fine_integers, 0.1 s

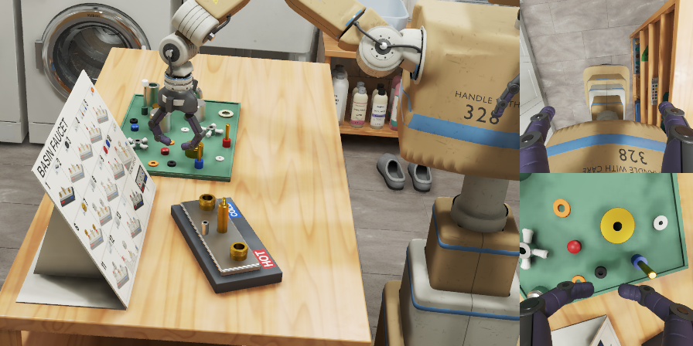R 46 -700 917, 0 0 -100, 32 95 0, 26, tips 0 -22 130, 0 21 131. L 284 -8 1186, 0 0 -100, 0 -100 0, 126, tips 0 75 146, 0 -74 147. Base. Camera 1736 -447 1810, -87 -3 -48, -8 99 8
4632,-70005,91695,5165,30974,-3,2615,0,-2193,13029,0,2081,13093,28383,-780,118596,-31393,-9,37,12610,0,7456,14602,0,-7405,14655,0,0,0

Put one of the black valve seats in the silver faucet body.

4500,-70427,91250,5142,30974,-6,2632,0,-2178,13026,0,2117,13095,28379,-783,118596,-31402,-9,20,12610,0,7456,14602,0,-7405,14655,0,3,0
